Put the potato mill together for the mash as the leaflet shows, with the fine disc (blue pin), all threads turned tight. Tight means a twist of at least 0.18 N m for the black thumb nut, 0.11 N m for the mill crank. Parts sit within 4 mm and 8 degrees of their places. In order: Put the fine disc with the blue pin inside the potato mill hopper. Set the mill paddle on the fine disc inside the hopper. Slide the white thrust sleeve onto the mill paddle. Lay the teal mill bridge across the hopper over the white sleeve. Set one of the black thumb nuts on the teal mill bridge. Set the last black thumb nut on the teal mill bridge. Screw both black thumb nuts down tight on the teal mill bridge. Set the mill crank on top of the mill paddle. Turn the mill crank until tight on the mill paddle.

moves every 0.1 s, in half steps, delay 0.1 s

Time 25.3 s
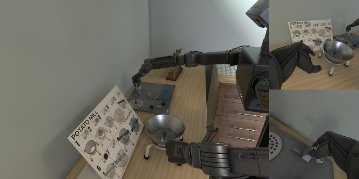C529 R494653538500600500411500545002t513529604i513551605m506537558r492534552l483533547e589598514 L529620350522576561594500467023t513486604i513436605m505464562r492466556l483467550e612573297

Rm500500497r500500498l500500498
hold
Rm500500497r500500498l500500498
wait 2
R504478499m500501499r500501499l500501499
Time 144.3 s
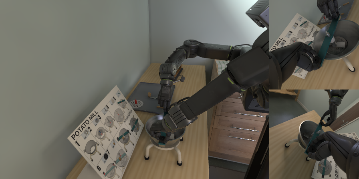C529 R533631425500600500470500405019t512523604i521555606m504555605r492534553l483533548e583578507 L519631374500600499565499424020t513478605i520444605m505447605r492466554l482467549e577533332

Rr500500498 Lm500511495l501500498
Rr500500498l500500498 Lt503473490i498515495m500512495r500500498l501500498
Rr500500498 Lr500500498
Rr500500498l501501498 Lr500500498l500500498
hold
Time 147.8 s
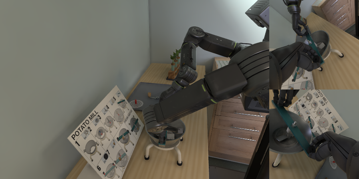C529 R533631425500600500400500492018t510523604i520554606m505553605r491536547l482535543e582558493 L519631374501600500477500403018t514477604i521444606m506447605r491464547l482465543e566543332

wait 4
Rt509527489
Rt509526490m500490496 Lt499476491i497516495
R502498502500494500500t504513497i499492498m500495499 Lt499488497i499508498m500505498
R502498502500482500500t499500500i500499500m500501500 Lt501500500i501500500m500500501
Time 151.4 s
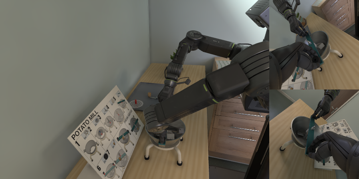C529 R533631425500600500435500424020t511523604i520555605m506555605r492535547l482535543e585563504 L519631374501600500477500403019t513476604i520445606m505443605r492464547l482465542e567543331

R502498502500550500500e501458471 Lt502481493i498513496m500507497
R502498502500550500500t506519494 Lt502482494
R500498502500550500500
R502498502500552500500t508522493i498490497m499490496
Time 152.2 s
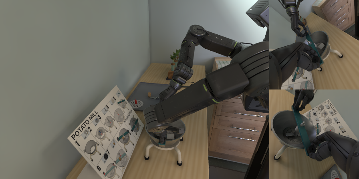C529 R533631425500600500406500467018t509524604i520555605m506555605r492536547l482535543e584556497 L519631374501600500477500403019t513476604i521445606m505443605r492464547l482465542e566543332

R502498500500552500500
R502498500500542500500
hold
Rt513526490
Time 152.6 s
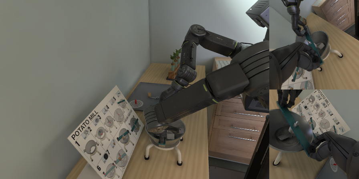C529 R533631425500600500401500489018t507524604i520554605m506555605r492536547l482535543e583556492 L519631374501600500477500403019t513476604i521445606m505443605r492464547l482465542e566543332

R502498502500506500500
hold
Rt515526490m498488495
hold
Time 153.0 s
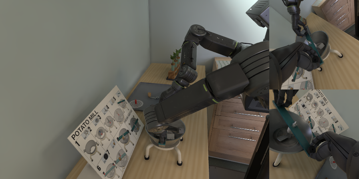C529 R533631425500600500400500491018t508524604i521554605m506555605r492536547l482535543e583556492 L519631374501600500477500403019t513476604i521445606m505443605r492464547l482465542e566543332

R502498502500506500500 L502498502500510502500
R502498502500510500500t515526489 L502498502500526502500
R502498502500516500500 L502498502500540500500
R502498502500518500500 L502498502500548500500
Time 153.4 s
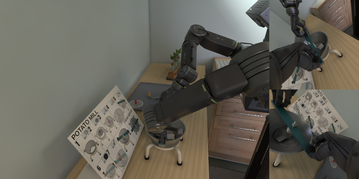C529 R534631425500600500400500495018t509524604i521554605m504554605r492536547l482535543e583555491 L519631374500600500468500405019t514476604i521445606m505443604r492464547l482465542e565544332

R502498500500520502500 L502498502500552500500m500506498e473528511
R502498500500520502500t516526489i497487495m500489495e496496478 L502498502500552500500t499482494
R502498500500522502500 L502498500500552500500t498480493
R502498500500522500500e493506485 L502498500500552500500t497478492i497514495m500506498
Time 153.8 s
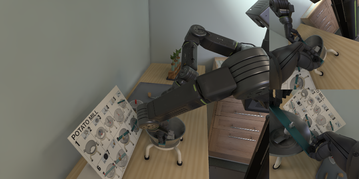C529 R534631425500600500400500504018t509524604i520554605m504554605r492536547l482535543e582555489 L519631374500600500443500418018t517476604i520445606m505444604r492464547l482465542e561547334

R502498500500522500500 L502498500500552500500t497476490i497515494m500507497
R502498500500522500500e491520493 L502498502498554500500t497475489i498516494m500508497
R502498500500522500500e489524494 L502498502498554500500t496475490
R502498500500522500500 L502498502500554500500t495476490
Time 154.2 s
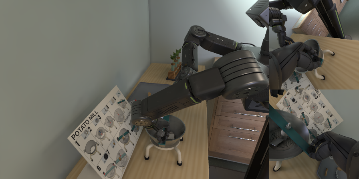C529 R534631425500600500401500515018t509524604i520554605m504554605r492536547l482535543e581557488 L519631374500600500423500436018t518475604i520445606m505444604r492464547l482465542e558548338

R502498500500518500500e491522495 L502498502500544500500
hold
hold
Lt493476490
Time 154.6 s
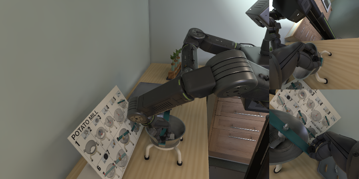C529 R534631425500600500402500521018t509524604i520554605m504554605r492536547l482535543e580559487 L519631374500600500413500451017t518475604i520445606m505445604r492464547l482465542e556549341

hold
hold
R502498502500500500500 Lt492476490
hold
Ri497486495m500490496 Lt491476490
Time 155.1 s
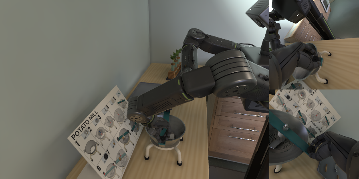C529 R534631425500600500402500521018t509524604i520555605m504554605r492536547l482535543e580560488 L519631374500600500413500451017t518475604i520445606m505445604r492464547l482465542e556549341

hold
R502498502500500500500
Lt490476490
hold
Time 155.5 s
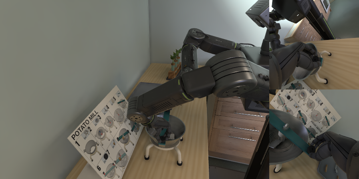C529 R534631425500600500402500520018t509524604i520555605m505554605r492536547l482535543e580560488 L519631374500600500413500451018t517475604i520445606m505444604r492464547l482465542e556549341

hold
Rt513525490i497487495 Lt494478491i498514495m500507498
Rt507511497i498494498m500496498 Lt495490497i499506498m500503499
Rt500499500i500501500m500501500 Lt500501500i500499500m501500500
Li500499500m500499500
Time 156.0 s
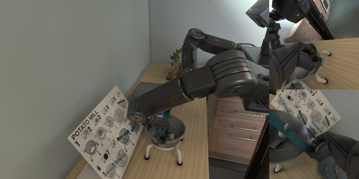C529 R533631425500600500402500520020t508523604i520556605m505555605r492536547l482535543e580560488 L519631374500600500413500452019t517476604i521444606m505444604r492464547l482465542e556549341

Rt501498500i500501500m500501500 Lt499502500i500499500m500498500
Rt501498500i500502500m500502500 Lt499502500i500498500m500498500
Rt501497500i500504500m500504500 Lt499503500i500497500m500496500
Rt503493500i500507500m500506500r500499503l501498502 Lt497507500i499494500m500494500r500500503l501502502
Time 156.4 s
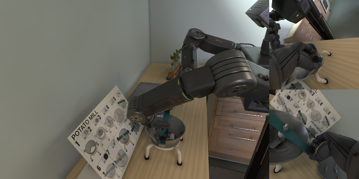C529 R533631425500600500402500521025t508520604i520558605m505558605r492536547l482535543e580560488 L519631374500600500412500452025t517479604i521441606m505441605r492464547l482465542e555549341

Rt503495500i500504500l501498503 Lt497506500m500496500r500501503l500502505
Rt503497500r500498506l500499505 Lt497504500i499498499m501499500r500500504l500501503
Rr500499503l500500503 Lt498501500r500501504l500501505
Rl500500502 Lm500501501r500500503
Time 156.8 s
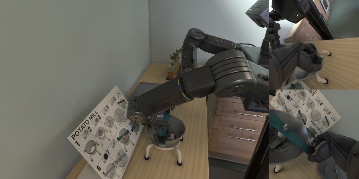C529 R533631425500600500402500521034t512515604i520563605m505562605r492534552l482533547e580560488 L519631374500600500412500452034t514484604i520437605m505437605r492465552l482467547e555549342

Rr500500502l500500501
Rt501501500l500500501 Lr500500502
Rm501500500l500500501 Ll500500501
Rr500500502l500500501
Lr500501501
Rl501500501 Lt499501500i500499501m500498500
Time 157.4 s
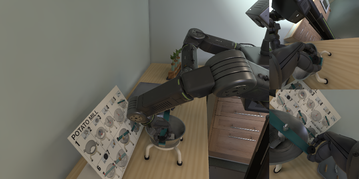C529 R533631425500600500402500521034t513516604i520563605m506562605r492534555l482533549e580560488 L519631374500600500412500452034t513484604i520438605m505438606r492466555l482468550e555549341

R503482504498502500500t500503500i499498500m500499500 L504496501500490500500
R502460510t500499500i499500500m500500501 L504492501500474500500i500499500
R500464547484490501500t500499500 L504486499500452500500t500501500
R500486597467472499500t500499500 L504480499500432500500
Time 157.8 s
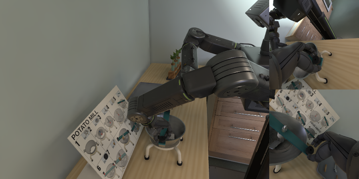C529 R533627427500600499402500521033t513516604i520562605m506562606r492534555l483533550e582558490 L519630374500600500418500443036t512485604i520436605m505436606r492466556l482468550e557548340

R500518644453456498500e582554709 L504476501500420500500
R501538672445448497500e607574715 L505474503500412498500
R504548680447446497500 L504472497499412492500
R502550678453444500500 L506474487499412482500
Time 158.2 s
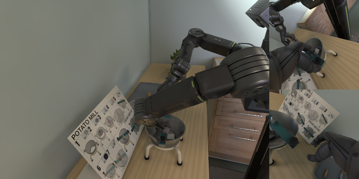C529 R533631449506596474400505496034t513516604i519562605m506562606r492534556l483533550e595567521 L519627374501600500450500414037t512485604i520436605m505436606r492466556l482468550e564545333

R499550675466446506500 L508474478500416474500
R495548675478446512500 L508474474499416468500
R495548675494446515500 L509474472500418465500
R499550675512444520500 L509476470500418465500
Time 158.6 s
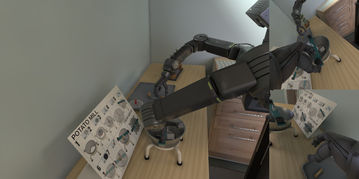C529 R533639474513592464406500467034t513516604i519562605m506562606r492534556l483533550e611581537 L521623370516599503493504400037t512485604i520436605m505436606r492466556l482468550e570542329

R502550670526442524500 L512478465504418465500
R504548666537442528500e527542514 L516482461506418466500
R505550659543444529500e520528509 L519486454511418468500
R506554653548448530500e513524506 L520492450515418469500
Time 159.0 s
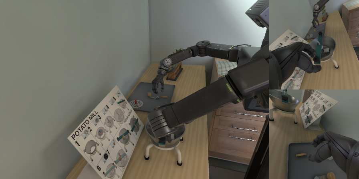C529 R533647501509598482420496441034t513516604i519562605m506562606r492534556l483533550e617590541 L523620365530594516536504407037t512485604i520436605m505436606r492466556l482468550e576539325

R504558621539458524500e506524501 L521496444519418470500
R505556576527474516500 L525500441522418472500
R502544536 L528504438524418472500
R502526512 L530506436524418474500
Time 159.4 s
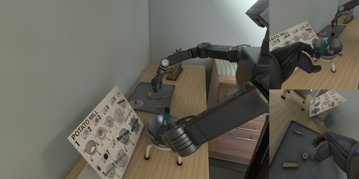C529 R533655516500600498432499427034t513516604i519562605m506562606r492534556l483533550e618593541 L526619357531586539573505432037t512485604i520436605m505436606r492466556l482468550e586538319

L526506441522426476500
L524506451519440481500
L517504467514458487500
hold
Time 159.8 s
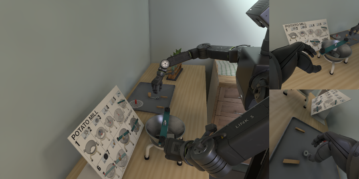C529 R533657517500600500432500426034t513516604i519562605m506562606r492534556l483533550e618594541 L529620350523578559593501462037t512485604i520436605m505436606r492466556l482468550e594538316

hold
hold
hold
R500518502
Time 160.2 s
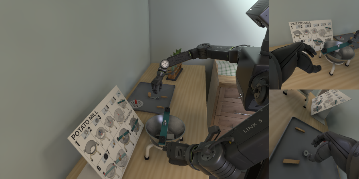C529 R533657517500600500432500426034t513516604i519562605m506562606r492534556l483533550e618594541 L529620349521577561594500466037t512485604i520436605m505436606r492466556l482468550e595538315

R496538503
R496558503
R498564500
R500558500
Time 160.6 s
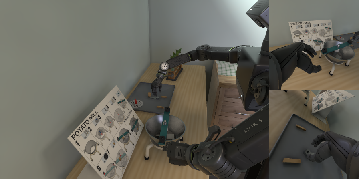C529 R532664517500600500432500426034t513516604i519562605m506562606r492534556l483533550e616598539 L529620349521577561594500466037t512485604i520436605m505436606r492466556l482468550e595538315

R502546500
R502528500
hold
hold
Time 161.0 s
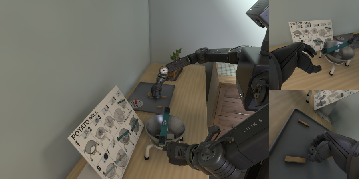C529 R532670517500600500432500426034t513516604i519562605m506562606r492534556l483533550e615601538 L529620349521577561594500466037t512485604i520436605m505436606r492466556l482468550e595538315

Rt500502500i500498500m500496499
Rt500504500i500496500m500494499
Ri500496500
Rt500504500i500496500m500495500
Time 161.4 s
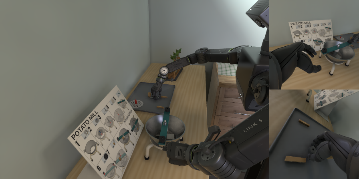C529 R532670517500600500432500427026t513519604i519559605m506557605r492534556l483533550e615601538 L529620349521577561594500466037t512485604i520436605m505436606r492466556l482468550e595538315

Ri500496500m500496500
Rt500503500i500496500m500496500
Rt500503500i500496500m500495500
Rt500503500i500496500
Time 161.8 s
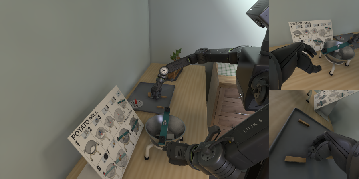C529 R532670517500600500432500427019t513522604i519554605m506553605r492534556l483533550e615601538 L529620349521577561594500466037t512485604i520436605m505436606r492466556l482468550e595538315

Rt500501500i500495500m499500500
Rt500499500i500495500
Ri500497500
Rt500509498i500498498m500495498r500500499
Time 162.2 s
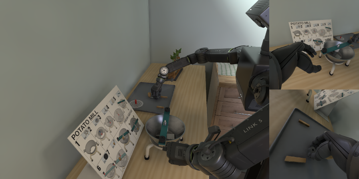C529 R532670517500600500432500426018t513521604i520550606m505553605r492534556l483533550e615601538 L529620349521577561594501466037t512485604i520436605m505436606r492466556l482468550e595538315

Rt501516496i499496498m500492497r500500497l500500498
Rt501510498m500495499
Rt501510498i499495499m500494498l500500498
Rt501512497i499493498m500493497r500500498l500500498
Rt501513496m500492497r500500498
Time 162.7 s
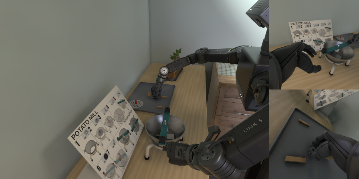C529 R532670517500600500432500427014t513524604i520550605m505551605r492534552l482533547e615601538 L529620349521577561594500466037t512485604i520436605m505436606r492466556l482468550e595538315

Rt501514496r500500498l500500498
Rr500500498
Rm499492496r500500498l500501498
Rt501515495i499493497r500500498
Rm500491496l500501498
Rt501516495r499501499
R502496500
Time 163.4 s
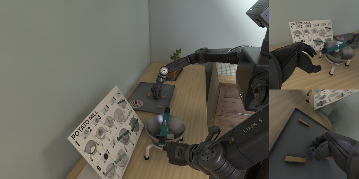C529 R532670517500600500432500427014t513524604i520550605m506551605r492534548l482534544e615601538 L529620349521577561594500466037t512485604i520436605m505436606r492466556l482468550e595538315

R502478500t501517495m499491496r500501499l500501499
R503456493t501517494r500501499
R500436465500502500500t501518494r500501499e499460508
R499424431500506500500i498493498m500490496r500501499
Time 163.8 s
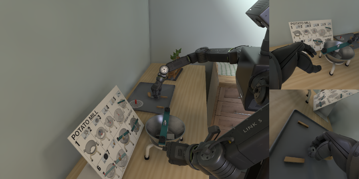C529 R532665516500600500432500427013t513525604i520550604m505552605r492535547l482535543e616598539 L529620349521577561594500466037t512485604i520436605m505436606r492466556l482468550e595538315

R497422399500510500500t501519494i498492498m500489495
R498426381500512500500i499492497r500501500
R498430370500514500500i499491497
R498432367500514500500e462444482
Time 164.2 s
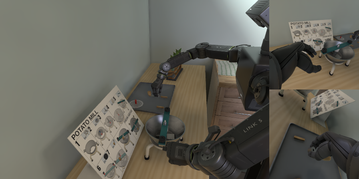C529 R531654500500600501428501431013t513525604i520549605m506552605r492536547l482535543e614590539 L529620349521577561594500466037t512485604i520436605m505436606r492466556l482468550e595538315

R495432365498514500500e455438473
R498432367498514500500e448442466
R498434367500514500500e444444459
R498434367500514500500e441446451
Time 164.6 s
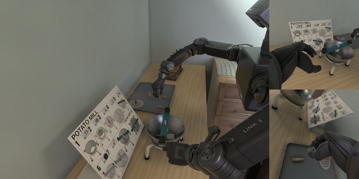C529 R530644479500600501423501436013t513525604i520549605m506552605r492536547l482535543e607581535 L529620349521577561594500466037t512485604i520436605m505436606r492466556l482468550e595538315

R498434367500514500500e437446442
R498434367498514500500
R498432367498514502500
R498434367498514502500
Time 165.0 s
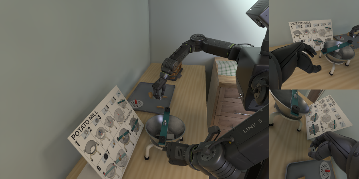C529 R529634459501600501418501442013t513525604i520549605m506552605r492536547l482535543e598573526 L529620349521577561594500466037t512485604i520436605m505436606r492466556l482468550e595538315

R497436365500514502500 L504498501
R497440363500514500500e439456403
R497448361500512500500t502519493i498493497m499488494e442460394
R496456359500512500500e444466386
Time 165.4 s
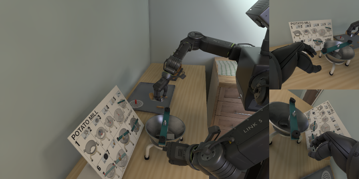C529 R528625438501600501414501448013t513525604i520550605m506552605r492536547l482535543e588567512 L529620349521577561594500466037t512485604i520436605m505436606r492466556l482468550e595538315

R498470356500512502500e449474379
R498478354500512502500
R498488354500510502500e456508370
R496494359498510502500e459536375
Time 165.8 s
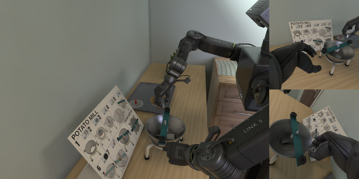C529 R527621416501600502411502454013t514525604i519550605m505552605r492536547l482535543e580564493 L530620349521577561594500466037t512485604i520436605m505436606r492466556l482468550e595538315

R498504383498508502500e467556402
R500514417e476560429
R503514455e485548458
hold
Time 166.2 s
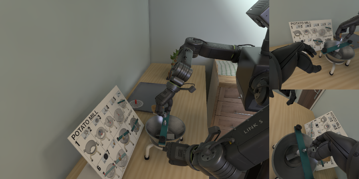C529 R526623400501600501410501457013t514525604i519550605m505552605r492536547l482535543e576571480 L529621349521577561594500466037t512485604i520436605m505436606r492466556l482468550e595538315

Rt500518494
hold
R502498500
hold
